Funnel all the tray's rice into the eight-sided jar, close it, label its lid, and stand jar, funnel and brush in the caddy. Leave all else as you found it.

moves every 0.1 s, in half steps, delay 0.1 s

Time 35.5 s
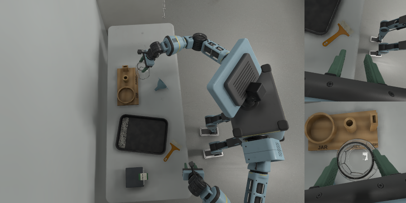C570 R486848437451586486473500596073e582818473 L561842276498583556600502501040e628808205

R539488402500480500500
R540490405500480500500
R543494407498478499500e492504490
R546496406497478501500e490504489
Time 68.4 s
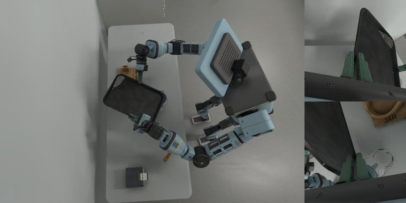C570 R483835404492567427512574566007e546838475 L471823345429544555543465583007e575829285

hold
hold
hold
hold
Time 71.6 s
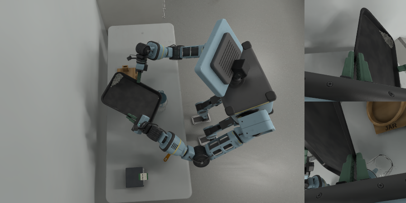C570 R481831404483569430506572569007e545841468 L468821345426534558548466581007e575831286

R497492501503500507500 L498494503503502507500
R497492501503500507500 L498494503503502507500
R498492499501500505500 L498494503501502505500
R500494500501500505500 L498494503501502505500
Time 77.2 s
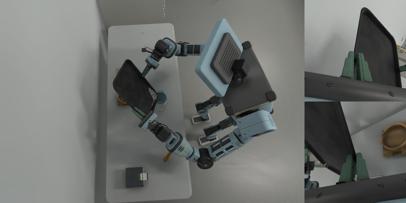C570 R489816408443548433472565571007e557848478 L480800349423489563564498577007e584841284

R513494498500498507500 L513490505499502509500
R510496499500498507500 L515490506499502509500
R512496500500498507500 L515490506498502508500
R512496500500498507500 L515490506498502508500
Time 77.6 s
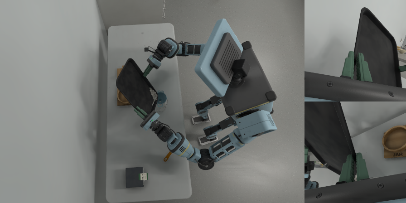C570 R491814408440544433468564570007e560850479 L482798349425485564565502576007e585842282

R512494500501498510500 L517490507499502509500
R512494500499498509500 L517490507499500509500
R514496499499498509500 L518488508498500508500
R514496499499498509500 L518488508497500510500
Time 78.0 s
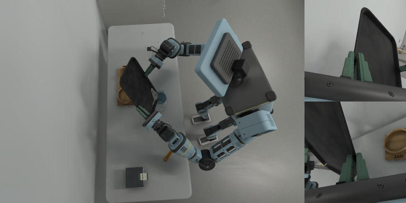C570 R494813408437540433465562570007e563852480 L486795350426481564564507576007e586843282

R514496499499498509500 L520488510497500510500
R513498501498498511500 L522488511496500511500
R513498501497496512500 L523486512496500511500
R514498499496496511500 L525486513494500510500
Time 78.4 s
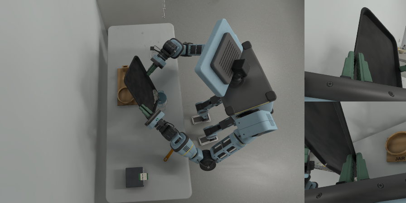C570 R497813409434533432460561568007e568855481 L490793351427477565563514576007e588844281

R516498500497496510500 L525486513494500510500
R516500500496496511500 L527486514493500512500
R513500501495496513500 L529486515492498514500
R515500502495494513500 L531486518492498514500
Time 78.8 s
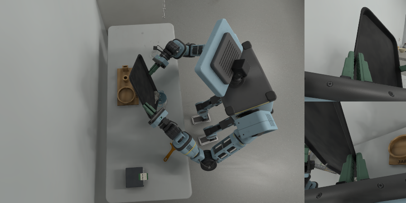C570 R500812410433524430454560565007e575859481 L496789352428475565561523576007e590846282

R515500502496494511500 L533486519492498514500
R516502500493494512500 L534486520492498514500
R518502501492494514500 L536484521492498514500
R519502504492494514500 L539486525491498515500
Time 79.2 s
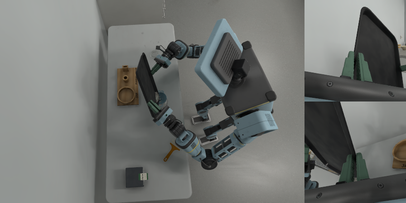C570 R503813411433513427446559560007e584863481 L503786355429471564556533576007e592850284

R517504503491494515500 L540486526488498516500
R517506503490494517500 L542488527488498516500
R519506504490494517500 L544490528488498516500
R519504504493494517500 L545494529488496516500
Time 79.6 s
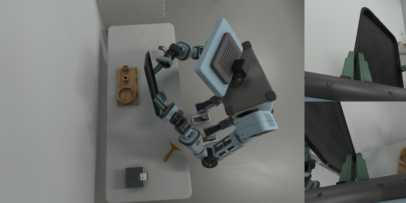C570 R507814413435499424437557553007e596866481 L512783359431468565549546575007e593853287

R519504504492494518500 L547496530489496519500
R520506505492494518500 L547498530489498519500
R521506503492494518500 L547502530490500517500
R522504502492496521500 L548504529490500517500
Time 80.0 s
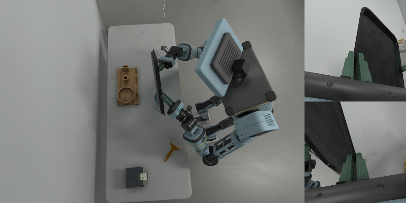C570 R511815415439485422428551547007e606866481 L522781364433464565538558572007e597857290

R524504503492496521500 L548506529490500520500
R524504503492496521500 L548510529490500520500e523520509
R524502503492498521500 L546510528489500519500e524522514
R519500500494498518500 L538508522492500514500e520516514
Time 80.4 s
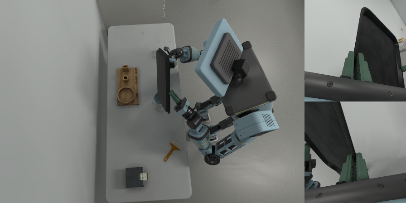C570 R515817417443471423420543542007e614870473 L533781369438458566527567569007e602862293

R515498498496498511500 L525508517492502509500e514510508
L511508513495502504500e505506503
L502508508
R503494495501498503500
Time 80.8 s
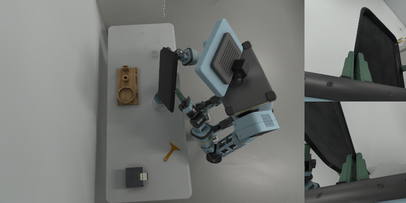C570 R518818418446465424417539541007e616871469 L538782370441455567522571567007e604863294

hold
hold
R498494492502498497500 L486504503500502493500
R491492488503498490500 L472500497503502488500
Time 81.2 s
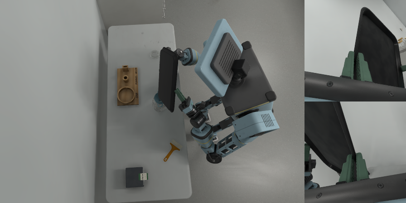C570 R517818418446465424417538541007e615871471 L538782370441455567523571567007e604863294

R481488484508500482500 L452496488505502480500
R475482483513500475500e445468572 L433496479509504473500
R471478483516502472500e430470559 L422496475511504469500
R467478481517504471500 L417498472513504466500
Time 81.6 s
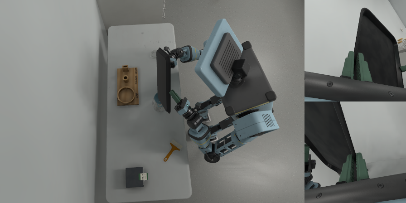C570 R513815416440480422425549545007e605866483 L527780366436461566535562571007e597859294

R467478481517504471500 L418504470515506467500
R469478482519506472500 L418510470517508468500
R469480482521508473500 L421518469517508468500
R469482482521508473500 L422522470518508466500
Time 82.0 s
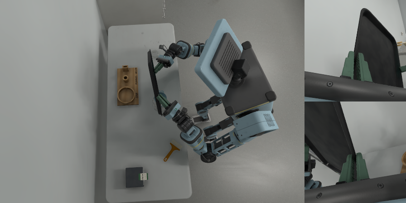C570 R505811413435504424440558555007e586860486 L509780359431468565551543575007e590854293

R465486484520506470500 L425528474518506466500
R464490486518506469500 L427530478517506468500
R463494487516506470500 L430534481515506467500
R460500488514504469500 L430538484514504464500
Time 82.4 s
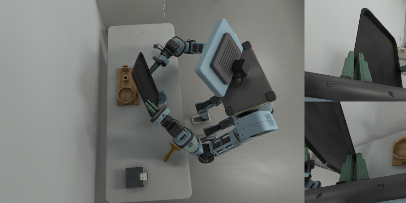C570 R498809410436530429457562566007e565849486 L493786352428476565562519576007e586849293

R458506492512502468500 L434542489513502463500
R457510493512502468500 L438544491510500464500
R457510493510502467500 L438546491510500464500
R459512490510502467500 L442548489510500464500
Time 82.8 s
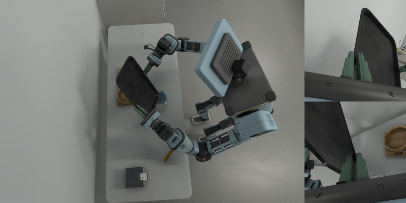C570 R489810408446552434473564572007e551839482 L479795349424490564565495576007e580845295

R471514478508502470500 L461546479508500467500
R488518465509500473500 L485546466507498469500
R508524444505496475500 L513548443505494473500
R521532426504494477500 L532552426504492474500
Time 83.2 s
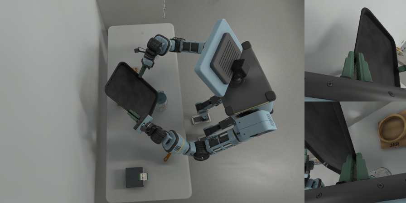C570 R484814402460567437488564576007e542833474 L472805343422504563560475576007e581844293

R523540418503492479500 L539558419503492476500
R517546420502492478500 L536562419503492476500
R513556424502492478500 L531570425503490476500
R510562429502492478500 L526576429503490476500
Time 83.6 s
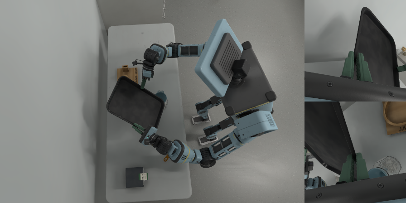C570 R489824385477574437493563577007e539835462 L480818324420516558549463579007e591848282

R507570434503492476500 L523584437503492476500
R502576441503492476500 L520590442503492476500
R500582449504492477500 L518596450503490476500
R497586454504492477500 L515600455503490476500
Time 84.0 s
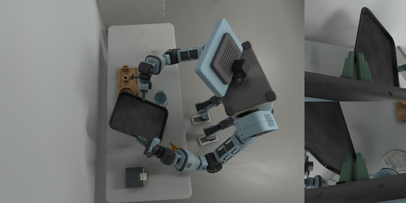C570 R490840372496578438499562578007e538838452 L484837310420529553536454581007e600852277

R494592459502492478500 L514602462503490476500
R490596466502492478500 L512606468504490474500
R489598472504492477500e500502444 L509608473504490474500
R488596474504494477500 L508606475503492476500
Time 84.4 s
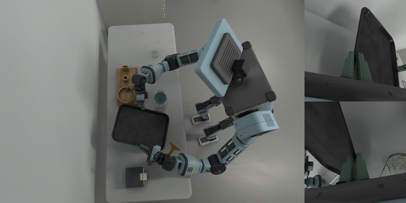C570 R488860363515579440504560580007e538839441 L487860302423543548521447582007e604854277

R490588478504496481500 L508596479502492480500
R490576485503496488500 L506582485502494485500
R495556492502498492500 L504560493501496491500
R497538498 L504540498500498496500e499508513
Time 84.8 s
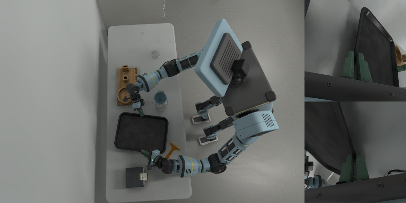C570 R486878359528577443508558581007e537835430 L488879298427551545510443581007e605856279

R500528500 L502530501
R500524500 L502526501
R500516500 L501516498
hold
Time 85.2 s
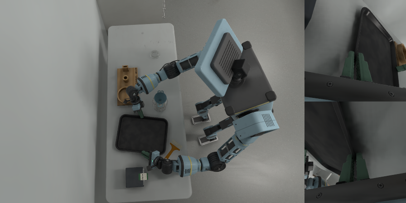C570 R486885359529577443508557582007e537835428 L488885298427552545509442581007e605857281

hold
R497498498502502501513 L500500500498500499513
R498494496502502501521 L501498503498500499521
R498492496 L500494504
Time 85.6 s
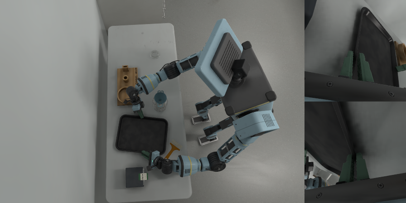C570 R486884358529577443509557582021e537835428 L488885299427552545509443582026e605857281

R499494497 L501492503
hold
hold
hold
